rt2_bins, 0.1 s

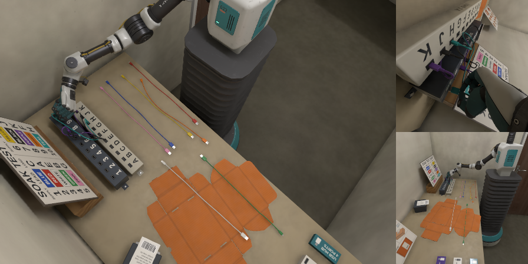R 669 -377 924, 89 -21 -40, 21 98 -4, 0, tips 16 38 107, 19 52 109, 7 45 63, -10 43 56, -22 42 51. Base. Camera 784 334 2041, -37 -17 -91, -62 78 11

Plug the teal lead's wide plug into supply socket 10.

0 127 128 126 128 128 128 255 128 128 128 128 128 128 128 128 128 128 128 128 128 128 128 128 128 128
